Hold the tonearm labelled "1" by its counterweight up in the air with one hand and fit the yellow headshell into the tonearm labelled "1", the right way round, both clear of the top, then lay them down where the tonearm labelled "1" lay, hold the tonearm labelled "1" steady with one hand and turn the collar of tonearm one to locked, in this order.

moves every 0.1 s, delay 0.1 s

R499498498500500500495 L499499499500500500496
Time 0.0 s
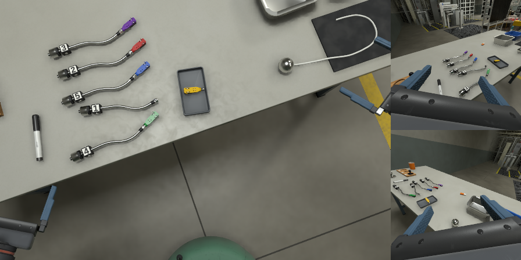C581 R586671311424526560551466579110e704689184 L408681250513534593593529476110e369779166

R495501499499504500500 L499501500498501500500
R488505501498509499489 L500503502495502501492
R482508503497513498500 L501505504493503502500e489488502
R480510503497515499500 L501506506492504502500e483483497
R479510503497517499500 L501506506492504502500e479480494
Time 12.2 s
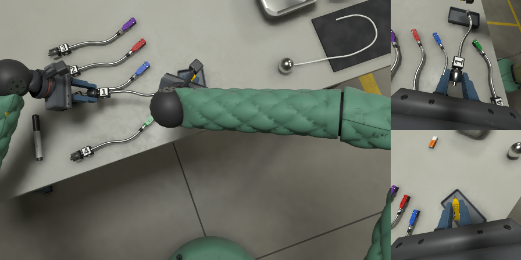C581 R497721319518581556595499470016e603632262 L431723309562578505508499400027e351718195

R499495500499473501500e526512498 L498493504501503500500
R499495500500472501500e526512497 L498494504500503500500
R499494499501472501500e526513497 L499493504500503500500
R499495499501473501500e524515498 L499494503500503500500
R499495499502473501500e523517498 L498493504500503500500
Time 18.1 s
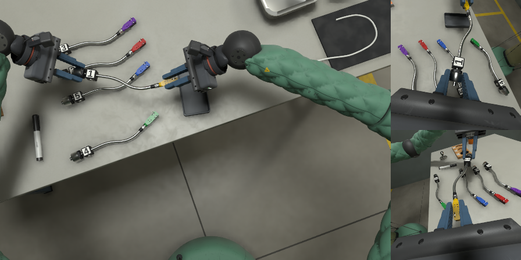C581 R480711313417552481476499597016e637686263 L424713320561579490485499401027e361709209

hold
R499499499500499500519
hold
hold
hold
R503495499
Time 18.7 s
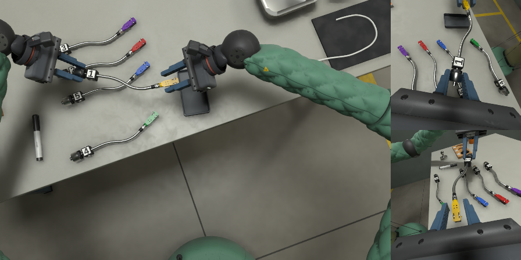C581 R480711313417552480476499597035e637686263 L425713320561578490484499401027e361709209

R507490500
R510484501 L500498498500499500500
R513480502501499498500 L500499497
R509485501502497493497 L500503492500496500500
R500496498503494487500e477478510 L500509486500492500500
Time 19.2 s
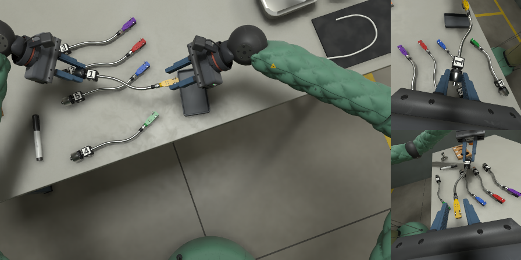C581 R484704314419554479475499597035e638681262 L425713319561579491486499401027e359710207

R491507496504491481500e463473515 L498513481500489499500
R489511496505490478500e455474517 L498515478500488499500
R489514496505489477500e451473516 L498516477500488500500
R490513496505489477500e447474515 L499515477500488500500
R490512496505489476500 L500515478500488500500
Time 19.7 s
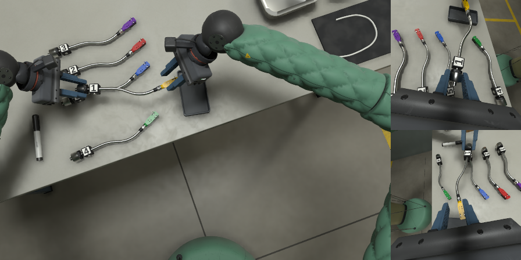C581 R480709313444579473460503591032e623668267 L425721310561579503505499400027e350716194

R490512497505489476497 L500516479500488500500
R490512497505489477500 L500518482500490500500
R491512497506489477500 L500520488500494500500
R492511498506490478500 L501521494500497499500
R493512498504490480500 L501519498
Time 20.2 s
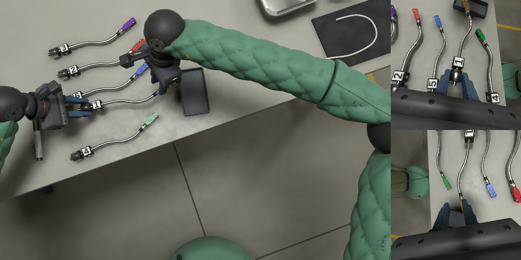C581 R475716311489596474445516582029e596655272 L424732300559579515524500403027e342721180

R495515499503493485500e455498503 L501513499500500500500
R498519499502496492500e471505503 L502506499
R500519498501498497500 L502502499
R501515499
R501509499 L501498500500500500511
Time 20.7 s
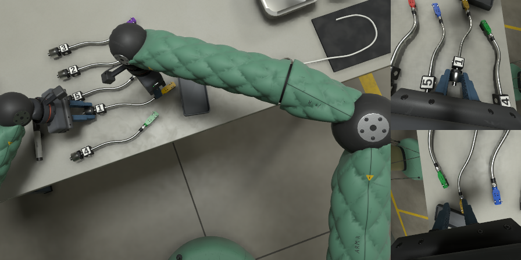C581 R472727311514597479441526577029e580653273 L424739300559579515525499403027e342724178

L501498499
hold
hold
hold
hold
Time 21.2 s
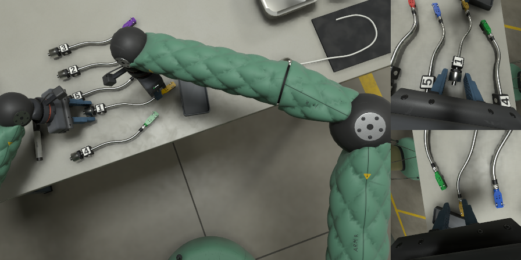C581 R472729311514597479441525577029e580654273 L424739300560579515525499403038e342724178

hold
hold
hold
R502499499 L502498499
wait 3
R501503499497500497494
R501509499493500494491
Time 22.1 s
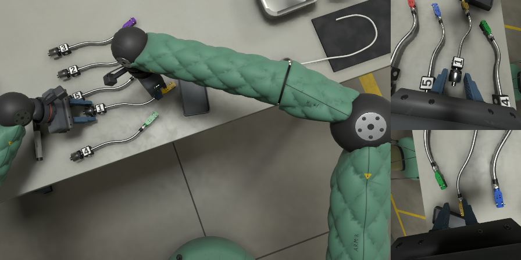C581 R472729311514597479441525577029e580654273 L424739300560579515525499403038e342724178

R501515499489500492500
R502518499488500491500 L501499500500500500462
R502515499491500493500 L501498500
R502511499494500495500
R502507499497500497500
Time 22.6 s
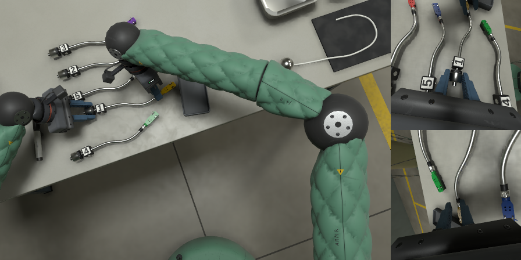C581 R472738311528588461447547570020e568663275 L424740300560579515525499403027e342724179

R501505498498500499500
R501502499
hold
hold
hold
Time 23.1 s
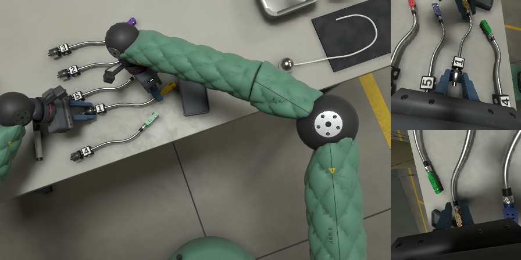C581 R472740311529586459448550569020e567665275 L424739300559579515525499403027e342724178

hold
R501498499500500500497
R501498499500500500481
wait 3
R501499499501500501500
R501499499505500504500
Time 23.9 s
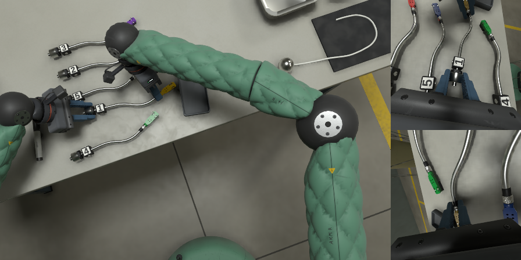C581 R472740311529586459448550569012e567665275 L424739300559579515525499403027e342724179

R501498499510500507500e509495500
R502499499516500512500
R501499499520500515500
R501499500522500517500
R501499500522500517500 L501498499
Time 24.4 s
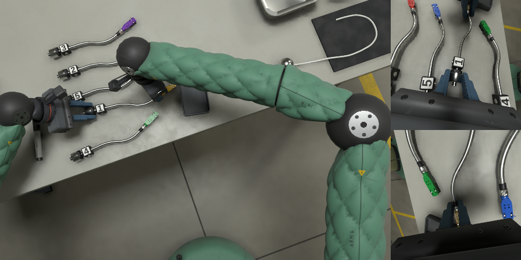C581 R472740311511598484441519578012e580659274 L424739300560579515525499403027e342724179

R501499500522500517500
R501499500523500517500e532494494
R501499500522500517500
R500498500521500516500
R501498500518500513500
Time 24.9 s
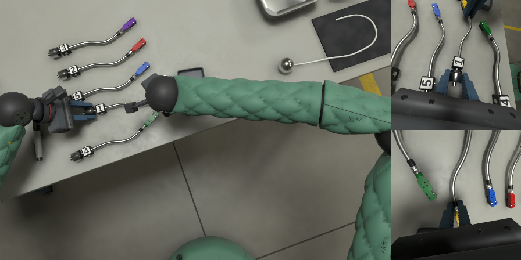C581 R472740311479594526444467576012e601653270 L424739300560579515525499403027e342724178

R501498499513500510500
hold
R501499499502500502500
hold
R501499499
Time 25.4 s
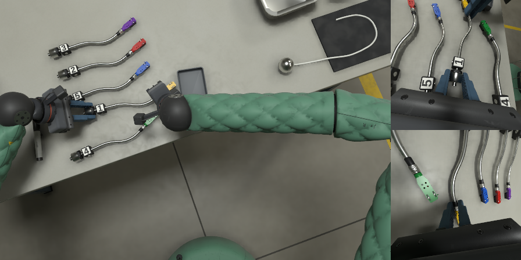C581 R472740311468586540449449569012e609655269 L424739300560579515525499403027e342724178

R501498499500500500510
R501498499500500500506
hold
hold
R501499499499500499500
R502499499495500496500
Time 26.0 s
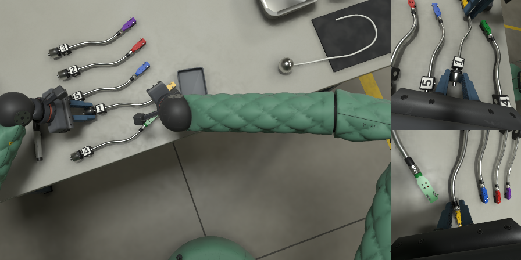C581 R472740311468586540449449569018e609655269 L424739300559579515525499403027e342724178

R502499500491500493500
R501499500485500489500
R501499499480500485500
R501498498478500483500
R501498498478499483500
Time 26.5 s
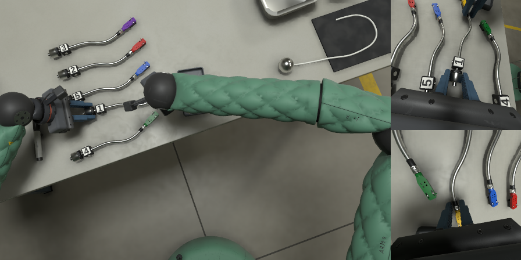C581 R472740311490599512441485579018e596654271 L424739300560579515525499403027e342724178

R501498498477499483500
R501498498478500484500
R501498498478500483500e449517506
R502499499479500484500
R501498499482500486500
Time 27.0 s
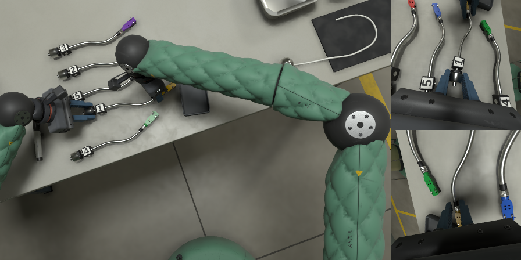C581 R472740311521593470444536574018e574660275 L424739300559579515525499403027e342724178

R502499498487500490483
R502498499494499495500
hold
hold
R501499499501500500500
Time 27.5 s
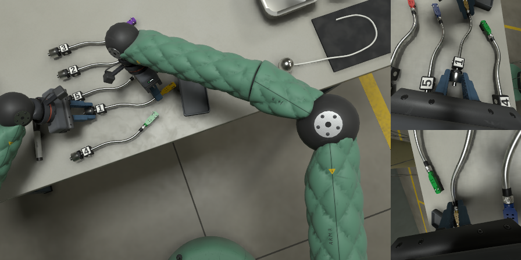C581 R472740311529586459447550568012e567663275 L424739300560579515525499403027e342724178

R501499499505500503500
R501499500510500507500
R502499500516500512500
R501498500521501516500e533489498
R501499500522501517500
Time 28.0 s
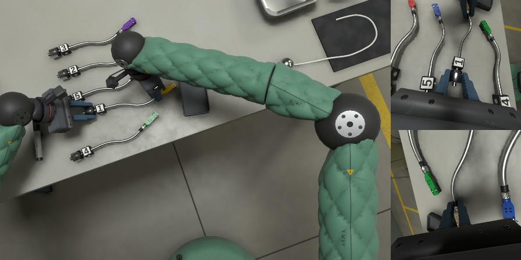C581 R472740311517595476442530576012e575660275 L424739300560579515525499403027e342724178

R501499500522500517500
R500499500522500517500
R500499500523500517500e533494494
R501499500522500517500
R501498500521500516500
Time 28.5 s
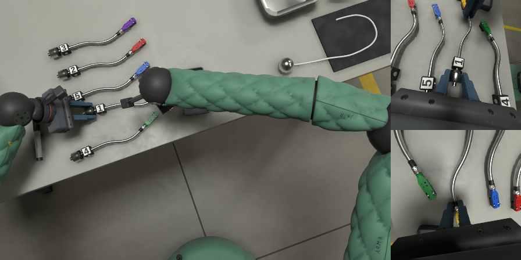C581 R472740311485597518442476578012e597652271 L424739300560579515525499403027e342724178

R501498499517500513500
R501498499513500510510
R501499499507500506506
hold
hold
